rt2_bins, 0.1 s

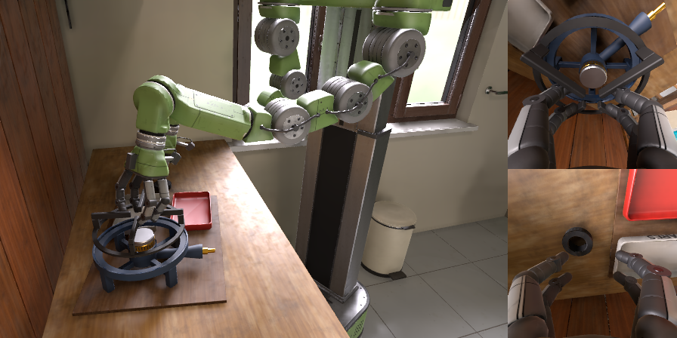R 494 -311 73, 24 -17 -96, 61 79 1, 68, tips 18 -42 147, 18 42 146, -18 41 146, -18 -41 146. L 698 -23 157, 31 5 -95, -15 99 1, 43, tips 18 29 146, 18 -30 146, -18 -31 146, -18 29 146. Base. Camera 971 590 582, -64 -63 -44, -71 70 4

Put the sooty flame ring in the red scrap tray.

0 124 123 126 128 128 128 118 128 128 128 128 128 128 128 128 128 128 128 128 128 128 128 128 128 128 198 128 128 128 128 128 127 128 128 127 128 128 127 128 128 128
